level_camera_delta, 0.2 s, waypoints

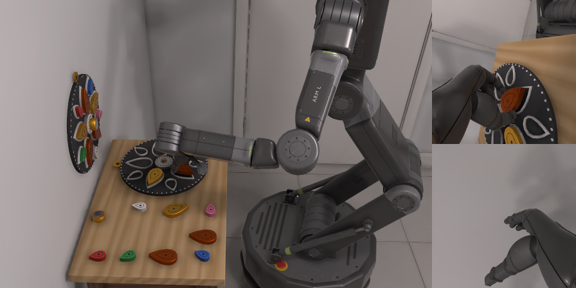R -152 373 1487, -80 20 -56, -59 -11 80, 96, tips 15 -12 123, 21 106 124, 4 106 125, -13 107 122, -28 104 102. L -100 886 1059, -33 91 25, -60 0 -80, 22, tips 16 -21 124, 15 -69 125, 6 -45 63, -10 -43 56, -22 -42 50. Base. Camera 1685, 0 61 79, 100 0 0

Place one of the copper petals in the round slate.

R500500500 L500510502500501500485t501486497i502514496m500500500r500500500l500500500 B500500500
